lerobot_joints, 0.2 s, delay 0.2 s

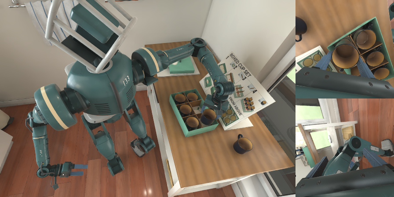R joints -46 23 20 79 -71 72 -46, 105 -315 608, 40 77 -50, -17 -47 -86, 110. L joints 71 89 -77 114 -92 85 -40, 354 431 906, 0 -2 -100, -90 -43 0, 74. Torso joints 367. Base. Camera 524 -115 1616, -51 36 -78, 58 82 0
{"right_j1.pos": -46.5, "right_j2.pos": 22.5, "right_j3.pos": 19.8, "right_j4.pos": 78.9, "right_j5.pos": -71.0, "right_j6.pos": 72.5, "right_j7.pos": -46.2, "right_grip.pos": 100, "left_j1.pos": 71.5, "left_j2.pos": 89.5, "left_j3.pos": -76.6, "left_j4.pos": 113.7, "left_j5.pos": -91.5, "left_j6.pos": 84.8, "left_j7.pos": -40.2, "left_grip.pos": 68, "t1.pos": 367.0, "forward.pos": 0.0, "left.pos": 0.0, "turn_left.pos": 0.0}

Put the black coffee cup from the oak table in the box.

{"right_j1.pos": -46.5, "right_j2.pos": 22.5, "right_j3.pos": 19.8, "right_j4.pos": 78.9, "right_j5.pos": -70.9, "right_j6.pos": 72.5, "right_j7.pos": -46.2, "right_grip.pos": 100, "left_j1.pos": 66.5, "left_j2.pos": 88.2, "left_j3.pos": -79.9, "left_j4.pos": 112.3, "left_j5.pos": -95.1, "left_j6.pos": 77.3, "left_j7.pos": -39.8, "left_grip.pos": 55, "t1.pos": 367.0, "forward.pos": -0.1, "left.pos": 0.1, "turn_left.pos": 0.0}
